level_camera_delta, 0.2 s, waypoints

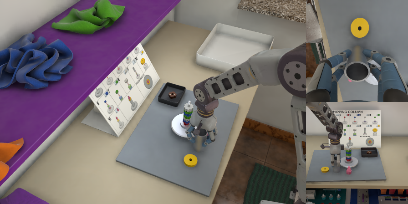R 181 908 707, 0 100 -1, -91 1 42, 26, tips 19 -20 146, 18 22 146, -18 23 146, -18 -21 147. Base. Camera 1821, 0 71 71, 100 1 0

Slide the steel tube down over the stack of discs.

R500498500500500500485t500508497i500488496m500488496r500512496 B500500500
